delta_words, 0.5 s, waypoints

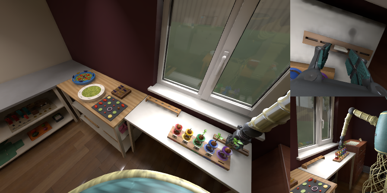R 649 810 382, 9 99 11, 80 -1 -60, 56. Base. Camera 1668, 0 67 75, 100 0 0

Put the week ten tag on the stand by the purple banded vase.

R down 8 away 1 tipaway 0 B500500500
